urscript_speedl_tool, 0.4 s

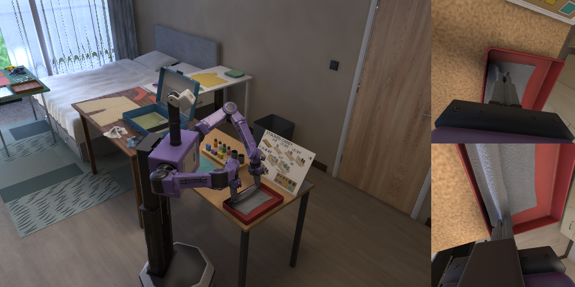R 120 1312 1581, 8 98 -18, 63 -19 -75, 4. L 277 1306 1712, 16 98 -11, 64 -18 -75, 5. Base. Camera 2207, 0 51 86, 100 -1 0

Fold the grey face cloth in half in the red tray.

speedl(in_tool([0.004, 0.030, 0.020, -0.35, -0.09, 0.03]), a=5) # right
rq_move(252) # right
speedl(in_tool([-0.004, 0.033, 0.023, -0.35, 0.09, -0.03]), a=5) # left
rq_move(255) # left
set_base([0.000, 0.000, 0.000])
